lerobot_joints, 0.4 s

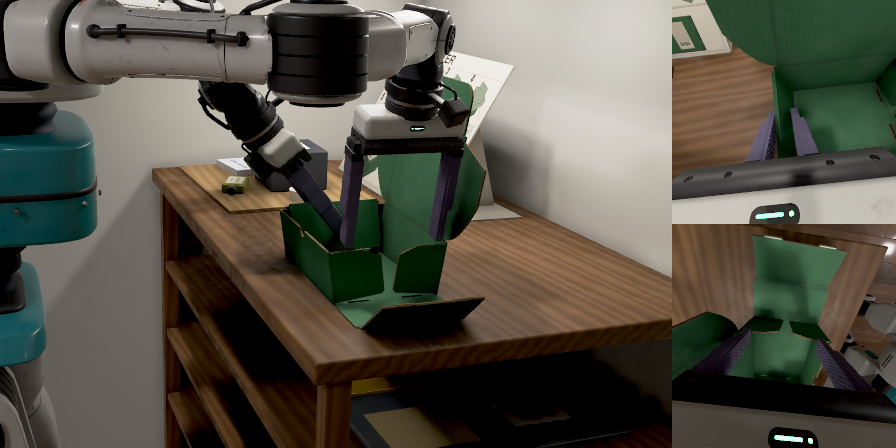R joints 91 44 -91 95 -82 80 -39, 491 -165 95, 0 21 -98, -100 0 0, 112. L joints 85 22 -103 118 -139 85 -75, 485 40 54, 62 -2 -78, 2 -100 3, 24. Torso joints 381. Base. Camera 22 -1213 430, 34 90 -27, 94 -34 3
{"right_j1.pos": 91.2, "right_j2.pos": 43.5, "right_j3.pos": -91.3, "right_j4.pos": 95.0, "right_j5.pos": -81.7, "right_j6.pos": 80.3, "right_j7.pos": -39.2, "right_grip.pos": 87, "left_j1.pos": 85.4, "left_j2.pos": 21.7, "left_j3.pos": -103.2, "left_j4.pos": 117.9, "left_j5.pos": -139.4, "left_j6.pos": 85.3, "left_j7.pos": -75.1, "left_grip.pos": 19, "t1.pos": 381.3, "forward.pos": 0.0, "left.pos": 0.0, "turn_left.pos": 0.0}

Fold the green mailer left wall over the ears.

{"right_j1.pos": 91.0, "right_j2.pos": 43.6, "right_j3.pos": -91.3, "right_j4.pos": 95.0, "right_j5.pos": -81.9, "right_j6.pos": 80.1, "right_j7.pos": -39.2, "right_grip.pos": 87, "left_j1.pos": 85.2, "left_j2.pos": 21.6, "left_j3.pos": -103.3, "left_j4.pos": 118.0, "left_j5.pos": -139.6, "left_j6.pos": 85.4, "left_j7.pos": -74.9, "left_grip.pos": 11, "t1.pos": 381.4, "forward.pos": 0.0, "left.pos": 0.0, "turn_left.pos": 0.0}
